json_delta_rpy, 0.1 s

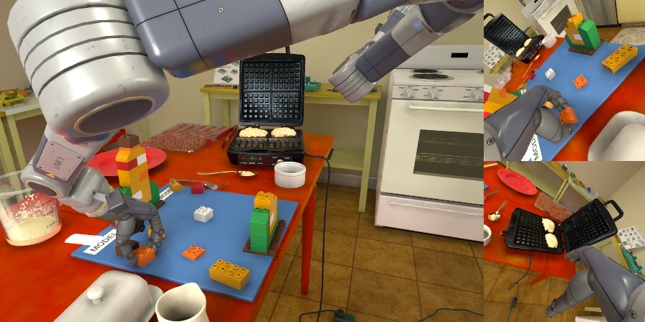R 398 -502 239, 0 0 -100, 100 -1 0, 96, tips 15 -12 123, 21 106 124, 4 106 125, -13 107 122, -28 104 102. L 491 275 26, 0 0 -100, -4 100 0, 25, tips 15 -26 124, 23 -66 125, 7 -66 125, -10 -40 63, -21 -39 57. Base. Camera -2 584 414, 58 -73 -35, -79 -62 -2

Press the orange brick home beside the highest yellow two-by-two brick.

{"left": {"position": {"x": -1.8, "y": -2.8, "z": 10.2}, "rotation": {"roll": 0.0, "pitch": -0.2, "yaw": -0.2}, "grip": 0.11, "little": {"little_x": -0.3, "little_y": -0.2, "little_z": -1.1}}}
